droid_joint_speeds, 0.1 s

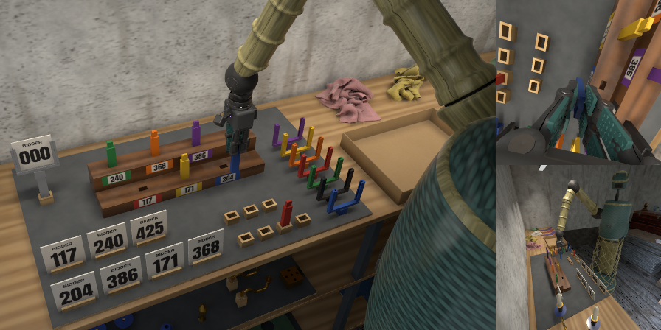R joints 128 13 -6 104 -10 -23 117, 713 -370 182, 0 -1 -100, 85 -53 0, 13. Torso joints 829. Base. Camera 152 632 1121, 35 -67 -66, -85 -52 8

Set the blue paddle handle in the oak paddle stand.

[-0.23, 0.12, 0.05, -0.51, 0.02, -0.27, -0.17, 1.00, 0.000, 0.000, 0.000, 0.00]
